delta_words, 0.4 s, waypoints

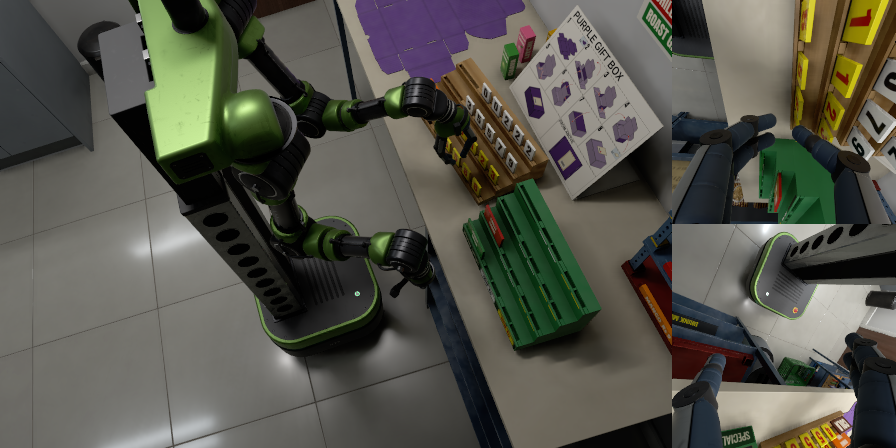R -24 1285 501, -30 87 39, -71 -48 52, 126, tips 0 -75 146, 12 74 147, -12 74 147. L 140 1228 789, 13 96 -25, 95 -5 31, 17, tips 0 18 146, 12 -17 147, -12 -17 146. Base. Camera 2210, -13 89 44, 99 15 0

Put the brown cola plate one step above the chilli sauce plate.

R right 0 tipaway 0m500500500 L left 54 down 16 away 161 tipaway 1 ccw 4 tipright 1 close 1t500500500i500500500m500500500 B500500500
